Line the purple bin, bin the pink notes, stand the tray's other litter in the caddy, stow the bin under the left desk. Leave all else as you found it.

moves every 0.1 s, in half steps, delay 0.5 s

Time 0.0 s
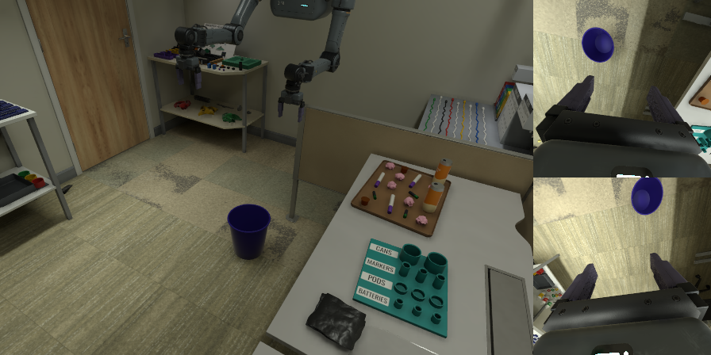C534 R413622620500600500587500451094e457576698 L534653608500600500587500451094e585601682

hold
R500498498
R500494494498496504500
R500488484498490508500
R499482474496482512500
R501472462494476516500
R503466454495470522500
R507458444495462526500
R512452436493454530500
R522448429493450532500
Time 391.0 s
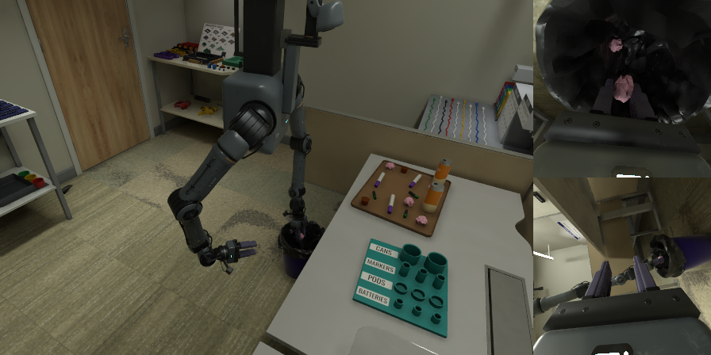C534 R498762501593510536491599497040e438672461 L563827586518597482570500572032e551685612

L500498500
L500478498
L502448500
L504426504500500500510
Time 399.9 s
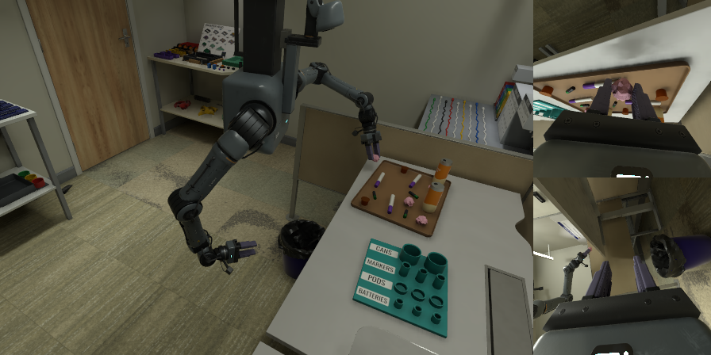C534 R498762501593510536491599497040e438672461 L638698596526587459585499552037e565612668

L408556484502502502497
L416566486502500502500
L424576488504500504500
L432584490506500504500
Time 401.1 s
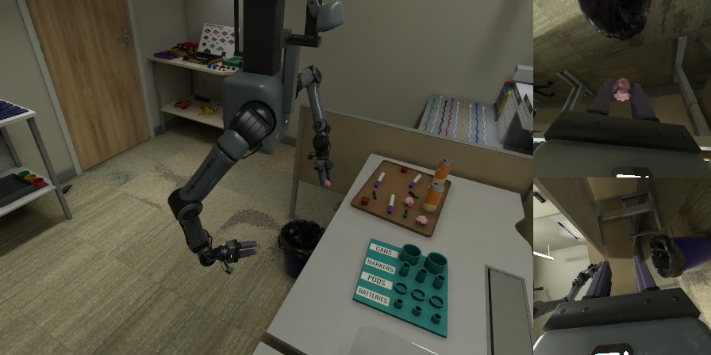C534 R498762501593510536490599497040e438672461 L585738588521592466586500552035e563622667

L466602495506500504500e511574450
L466604495506500504500e507574444
L466604495506500502500e499574442
L466602497506500502500e491574440
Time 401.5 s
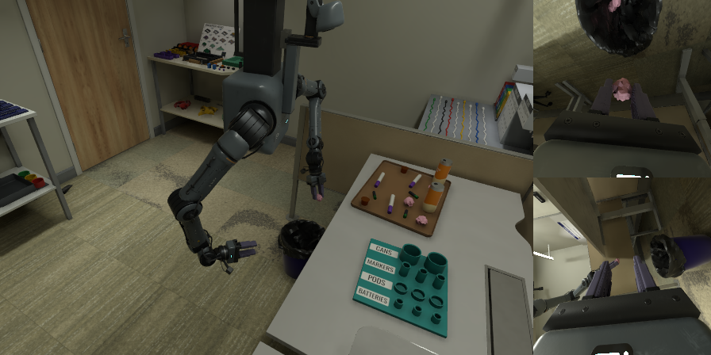C534 R498762501593510536490599497040e437672461 L577761587518594470586500552035e569638659

L468604497506500504500
L474604497504500504500
L482606498504500502500
L490606500
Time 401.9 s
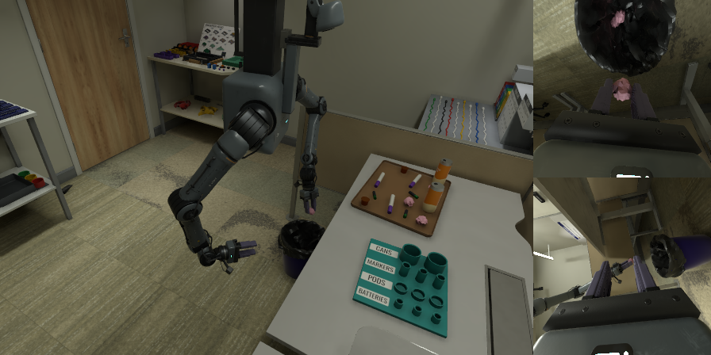C534 R498762501593510536490599497040e438672461 L570784586516595474586500552035e570655647

L496592500e458562419
L500578502e456554419
L504566504
L502540504
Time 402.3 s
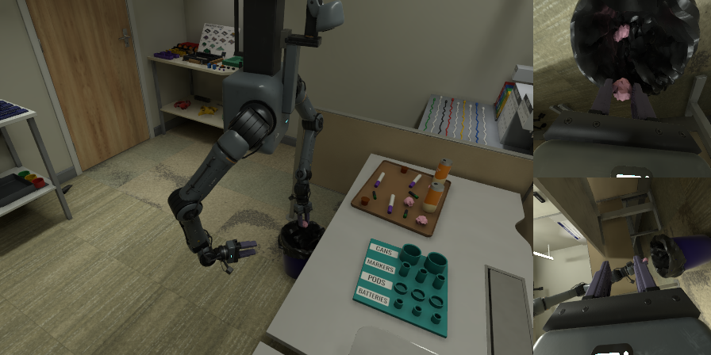C534 R498762501593510536490599497040e438672461 L564805585514596477586500551035e566667636

hold
hold
hold
hold
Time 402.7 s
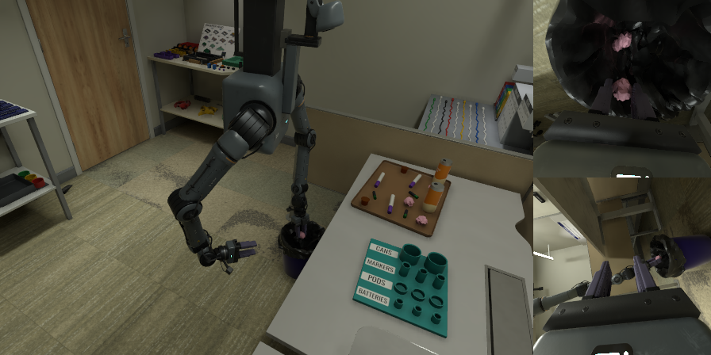C534 R498762501593510536490599497040e438672461 L563826584513596477586500551035e553684614

hold
hold
L500502500
hold
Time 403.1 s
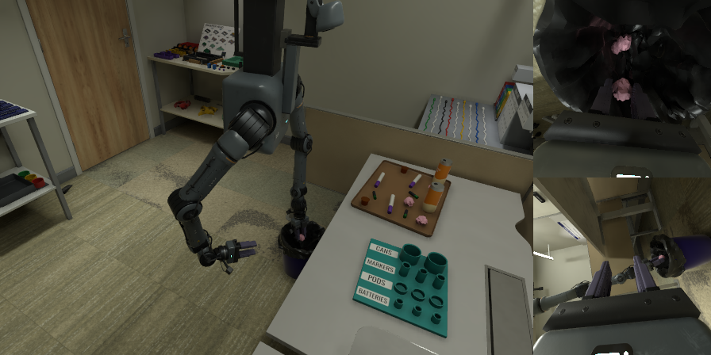C534 R498762501593510536490599497040e438672461 L564827585514597478586500552035e551685611

hold
hold
L500500500500500500525
hold
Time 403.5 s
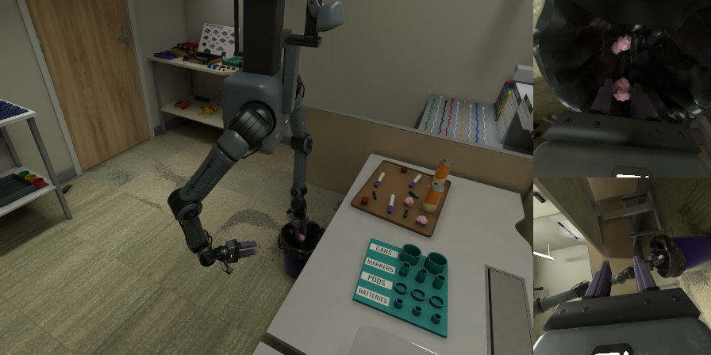C534 R498762501593510536490599497040e438672461 L563828585514597478586500552035e551685611

hold
hold
hold
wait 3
L500484500
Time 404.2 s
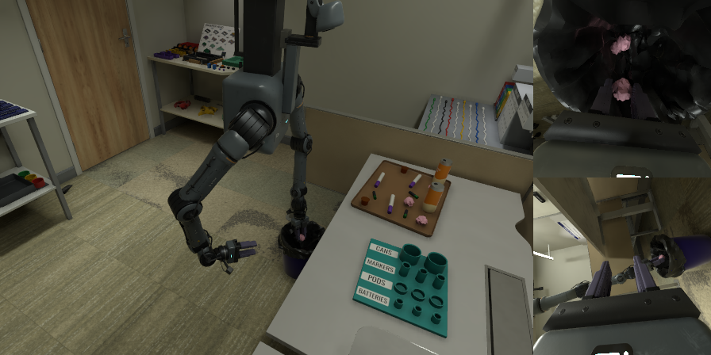C534 R498762501593510536490599497040e438672461 L563828585514597478586500552042e551685611

L500454500
L502434504
L506420502500500500511e554444575
L508406496e554436573
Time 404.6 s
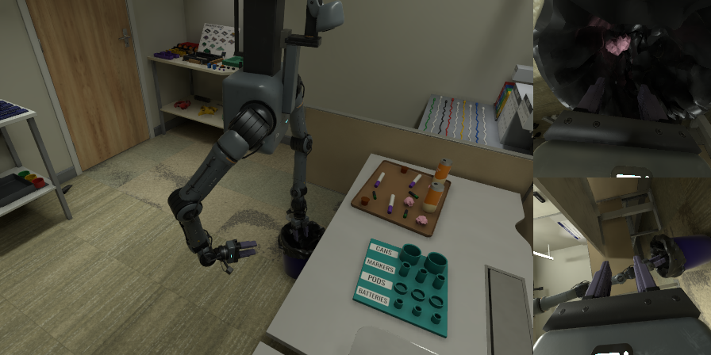C534 R498762501593510536490599497040e438672461 L563828585514597478586500552060e551685611

L512398490e546432573
L516396488e538432565
L520396488e531432557
L522396487e523434553
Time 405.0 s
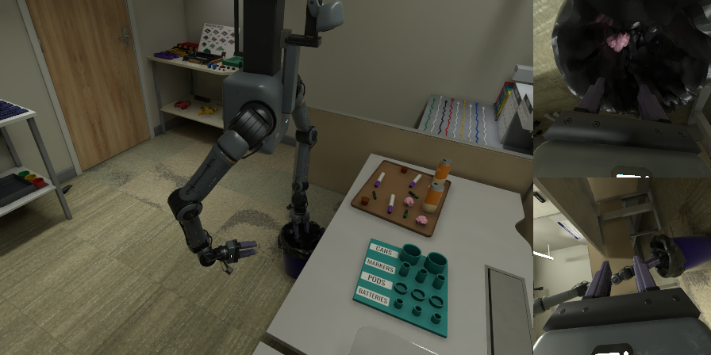C534 R498762501593510536491599497040e438672461 L564815585514597478586499552060e561676626

L522396487e517434550
L522396487e513436546
L522396487e509438542
L522398487e505440538
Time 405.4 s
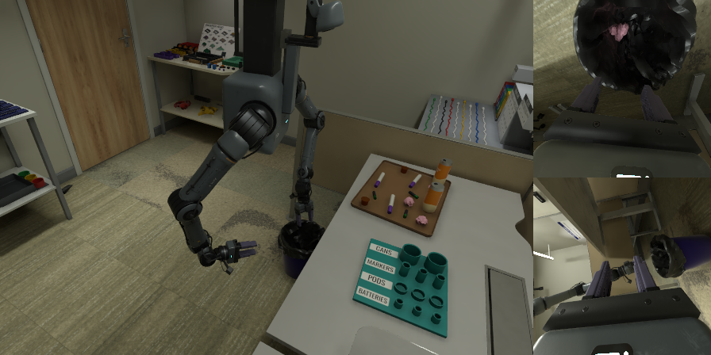C534 R498762501593510536491599497040e438672461 L567792583514597478586499552071e570661640

L522398487e503440534
L522398487
L524396485
L524398487
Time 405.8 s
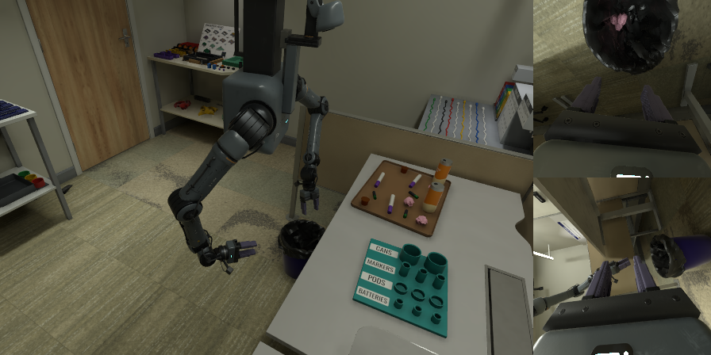C534 R498762501593510536491599497040e438672461 L571769580514597478586499552071e573647651

L526398485
L530400483
L540404479
L547410475
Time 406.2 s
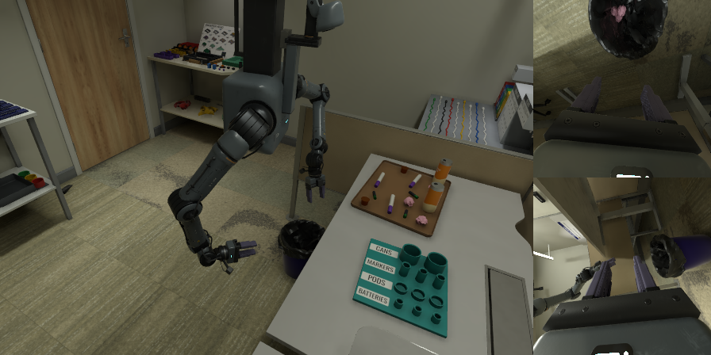C534 R498762501593510536490599497040e438672461 L576746578514597478586499551071e573634658

L555416469e543474475
L563422462
L573432458
L579444456
